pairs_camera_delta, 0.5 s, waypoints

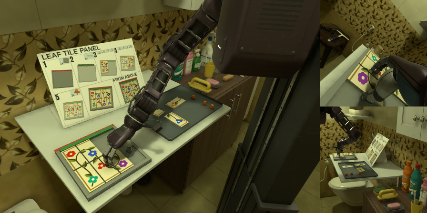R -136 171 719, -16 87 46, -72 22 -66, 54, tips 13 6 104, 20 73 105, 5 73 105, -8 34 55, -18 33 50. Base. Camera 577, 5 -83 -55

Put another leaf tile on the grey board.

position x=+15 y=-35 z=+5 rotation rx=+0.4 ry=-3.8 rz=-3.4 grip=+1 thumb thumb_x=+0 thumb_y=+0 thumb_z=+0 index index_x=+0 index_y=+1 index_z=+0 middle middle_x=+0 middle_y=+1 middle_z=+0 little little_x=+0 little_y=+0 little_z=+0
